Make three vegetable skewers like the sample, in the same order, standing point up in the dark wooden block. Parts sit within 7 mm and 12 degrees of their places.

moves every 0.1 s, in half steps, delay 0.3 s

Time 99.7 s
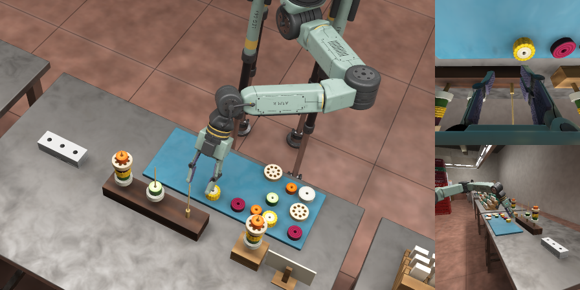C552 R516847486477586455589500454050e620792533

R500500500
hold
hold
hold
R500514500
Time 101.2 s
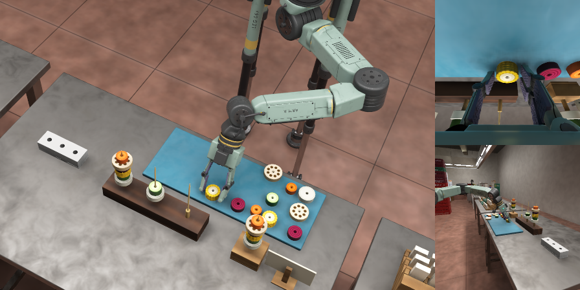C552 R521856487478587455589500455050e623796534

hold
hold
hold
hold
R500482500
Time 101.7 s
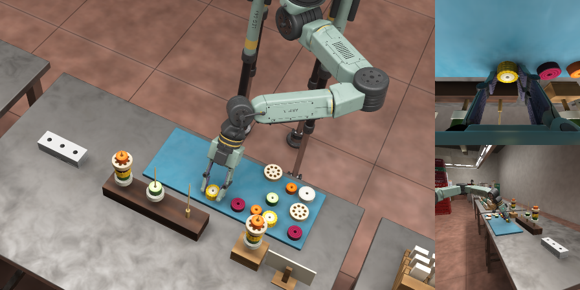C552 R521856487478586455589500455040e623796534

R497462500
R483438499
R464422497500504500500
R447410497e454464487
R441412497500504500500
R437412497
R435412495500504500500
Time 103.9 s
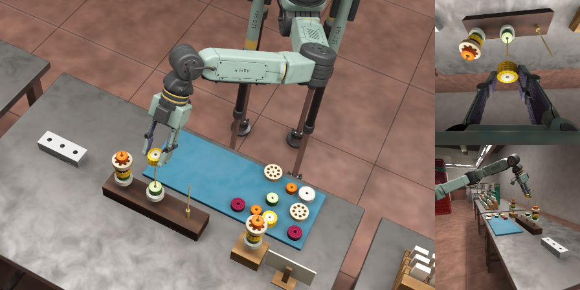C552 R482801476474586457585499448040e580772531

R500516500
R500526497
R498530496
R498532499
R500534500
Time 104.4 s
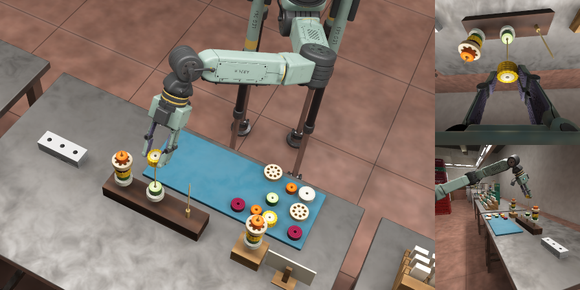C552 R482803476474587457585499448040e580773530

R502542501
R500554500
R499562502
R500568503
R500564503
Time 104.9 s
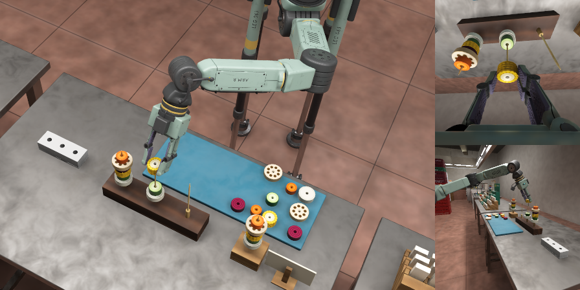C552 R482811476474586457585499448040e582776529

R500556503e507534491
R500540500e505526494
R500524500502500501511
R500510500
hold
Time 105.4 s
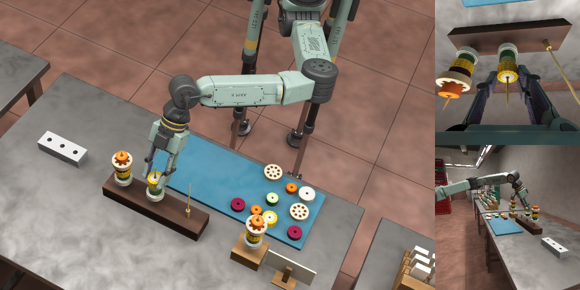C552 R481828476474586457585499448040e584785527

hold
hold
hold
R504500505
R509500512
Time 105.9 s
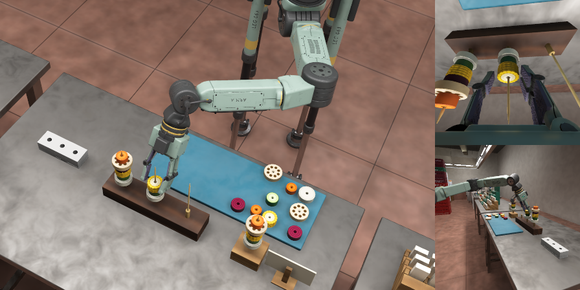C552 R481831476474587457585500448051e584786527

R516498522
R524496531
R553500533500494500500
R582506525500490500500
R603516504500488500500
R611522485501490498500
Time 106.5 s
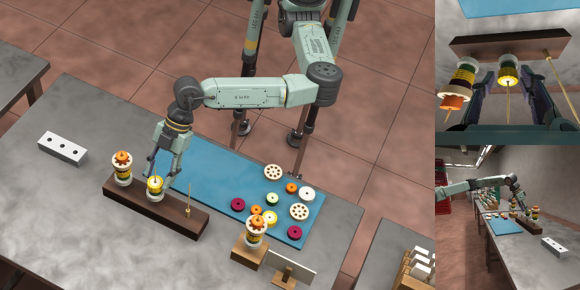C552 R485830481474586457585500448051e591784527

R615526470501492498500
R614524464501492498500
R609524463500490500500e583524527
R609524463500490500500
R611526462502490501500
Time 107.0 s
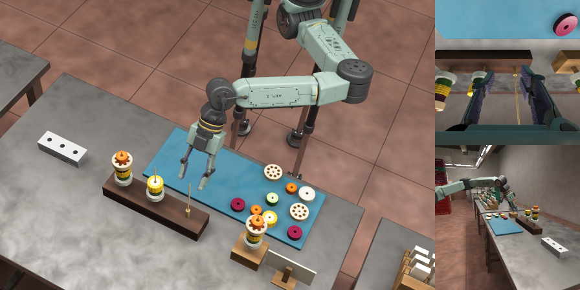C552 R512835480478586455590500455051e615786532

R609524461501490498497
R611524462501490498500
R611522462500490500500
R609522463500490500500
R608524462500490500500
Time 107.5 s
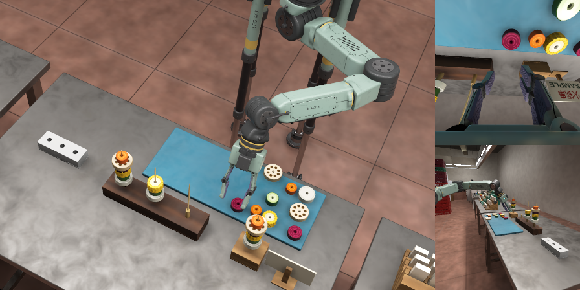C552 R537840471481586454593500463051e630790539

R608524462500490500500
R601522464500490500500e538524529
R576516473500492500500
R552512482500494497500
R526506492
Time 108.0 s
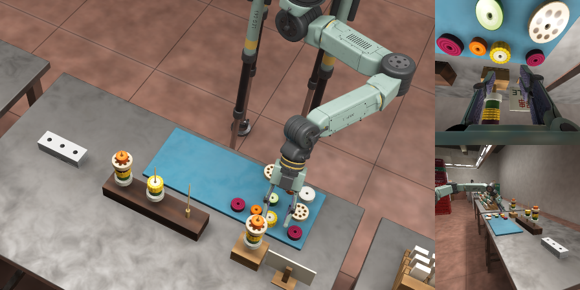C552 R566846461485587452596501471048e644795549

R510502497
R500500500500500500500
hold
R497502500
R500512500
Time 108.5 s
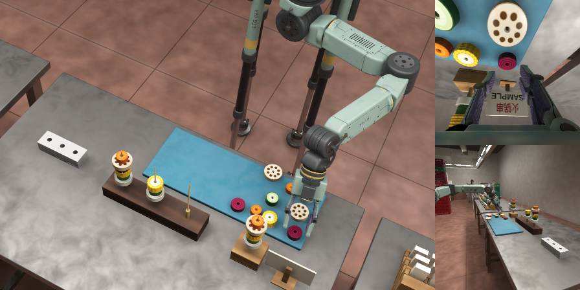C552 R578849458487587452597500475048e648797552

R500526500
R500534500
R499532502
R500518500
hold
R500500500
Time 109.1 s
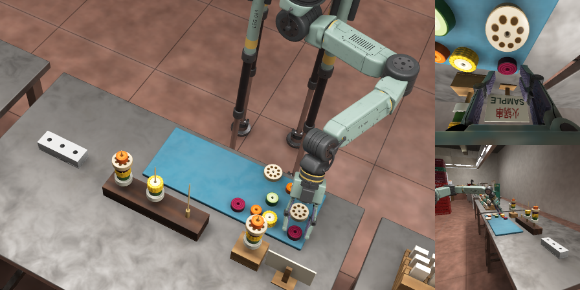C552 R577854458487587452597500474048e648800552

R500500500500500500486
hold
R500500500
hold
hold
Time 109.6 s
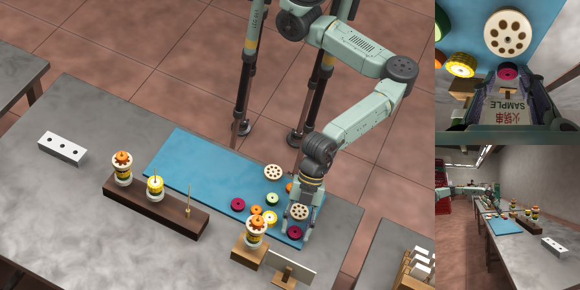C552 R577856458487587452597500474043e648800552

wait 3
R500482500
R494464501
R467444510500504500500
R434436520500508500500
R411438527500510500500
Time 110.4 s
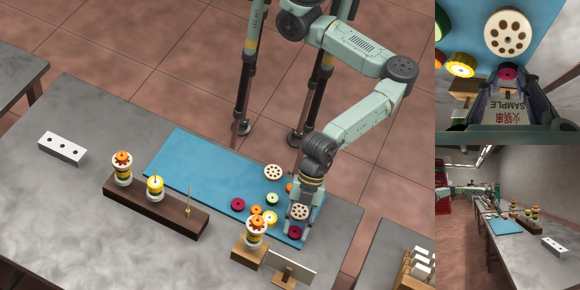C552 R577853458487587452597500474036e648799552

R401442530500508500500
R397446532500508500500
R398448530500508500500e447472467
R397446532500508500500e443474466
R395446530500508500500
